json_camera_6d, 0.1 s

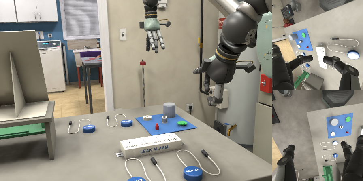R 78 -205 1183, 4 97 23, 22 21 -95, 126, tips 0 -76 145, 23 103 129, 0 74 147, -23 103 129. L 218 17 731, -11 71 69, 0 70 -72, 25, tips 0 23 129, 23 -102 130, 0 -19 131, -23 -102 130. Base. Camera 391, -4 -97 -23
{"right": {"position": [0.078, -0.205, 1.183], "rotation": [0.975, -0.093, 0.203, 0.219, 0.214, -0.952], "gripper": 0.126, "thumb": [0.000, -0.076, 0.145], "index": [0.023, 0.103, 0.129], "middle": [0.000, 0.074, 0.147], "ring": [-0.023, 0.103, 0.129]}, "left": {"position": [0.218, 0.017, 0.731], "rotation": [0.994, 0.084, 0.075, -0.004, 0.696, -0.718], "gripper": 0.025, "thumb": [0.000, 0.023, 0.129], "index": [0.023, -0.102, 0.130], "middle": [0.000, -0.019, 0.131], "ring": [-0.023, -0.102, 0.130]}, "base": [0.000, 0.000, 0.000]}

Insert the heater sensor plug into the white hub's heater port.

{"right": {"position": [0.078, -0.205, 1.183], "rotation": [0.975, -0.094, 0.203, 0.218, 0.214, -0.952], "gripper": 0.126, "thumb": [0.000, -0.075, 0.145], "index": [0.023, 0.102, 0.129], "middle": [0.000, 0.074, 0.147], "ring": [-0.023, 0.102, 0.129]}, "left": {"position": [0.217, 0.029, 0.732], "rotation": [0.950, -0.124, 0.287, 0.283, 0.730, -0.622], "gripper": 0.012, "thumb": [0.000, 0.018, 0.126], "index": [0.023, -0.100, 0.131], "middle": [0.000, -0.008, 0.126], "ring": [-0.023, -0.100, 0.131]}, "base": [0.000, 0.000, 0.000]}
